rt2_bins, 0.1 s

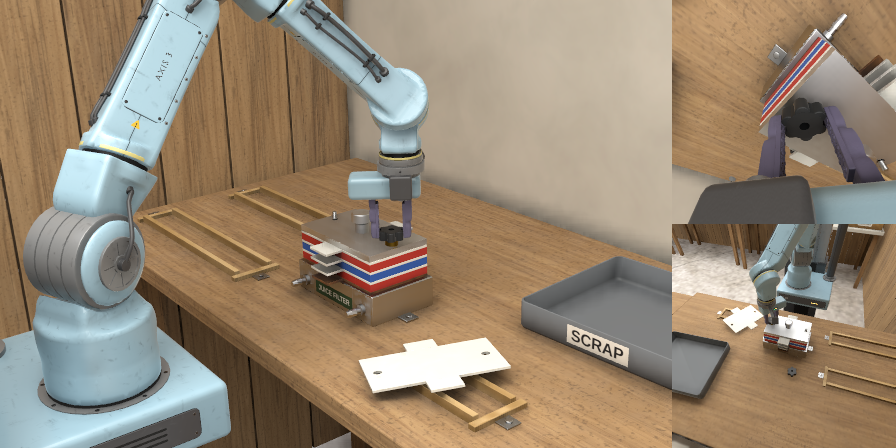R 534 -27 137, 1 0 -100, -77 64 -1, 35. Base. Camera -273 -1059 634, 52 78 -35, 82 -57 -5

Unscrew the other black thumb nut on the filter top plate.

0 129 130 128 128 128 173 255 128 128 128
